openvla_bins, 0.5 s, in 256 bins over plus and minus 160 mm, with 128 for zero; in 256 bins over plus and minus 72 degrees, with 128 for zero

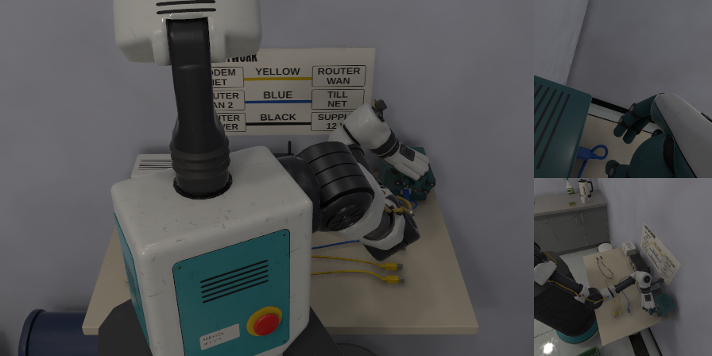R 340 20 1507, 10 71 70, 96 10 -25, 28, tips 15 26 124, 23 69 125, 6 69 125, -10 40 66, -22 39 60. Base. Camera 994, -2 -81 -59

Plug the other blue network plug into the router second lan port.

130 128 123 119 112 119 40 127 133 128 128 122 128 128 121 128 128 128 128 128 128 128 128 128 128
